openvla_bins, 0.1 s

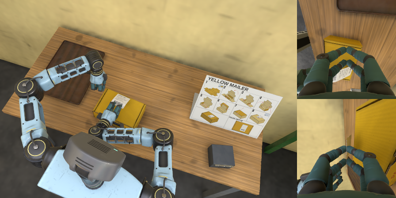R -167 37 1240, 32 -59 74, -22 71 66, 0, tips 19 -5 131, 19 6 130, -19 5 130, -19 -6 130. L -262 -62 1262, -7 53 85, 21 -82 53, 0, tips 19 6 130, 19 -7 130, -19 -6 130, -19 7 130. Base. Camera 2085, 10 -47 -88

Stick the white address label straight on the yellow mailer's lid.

127 131 131 125 125 128 0 128 128 128 128 128 128 128 128 128 128 128 128 133 130 130 121 122 109 0 128 128 128 128 128 128 128 128 128 128 128 128 128 128 128
